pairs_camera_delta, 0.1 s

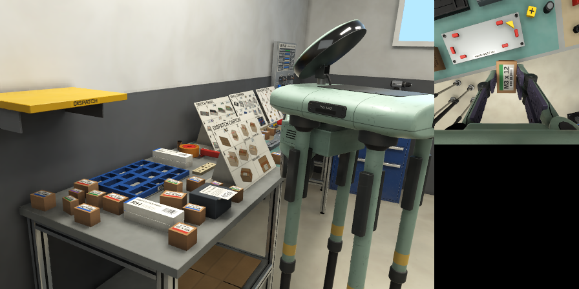R 513 -67 1919, -19 90 39, 69 -17 71, 35. Base. Camera 553, 4 -96 -26

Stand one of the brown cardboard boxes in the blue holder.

position x=+0 y=-1 z=-1 grip=-8 | base forward=-18 left=+34 turn_left=+2.3
